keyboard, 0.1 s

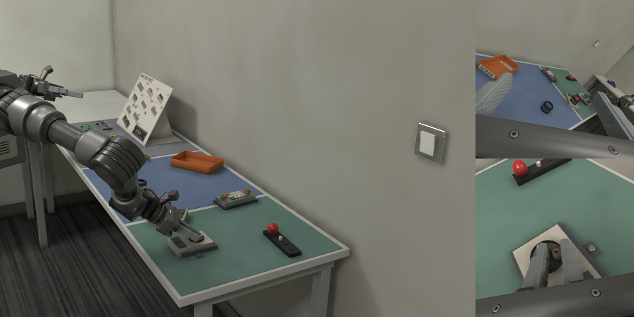R -107 782 1436, 81 57 9, 11 0 -99, 17. L -642 509 2072, 96 7 -26, -22 -35 -91, 110. Base. Camera 826, 1 35 94, 100 -3 0

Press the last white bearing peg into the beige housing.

R> r7 z8
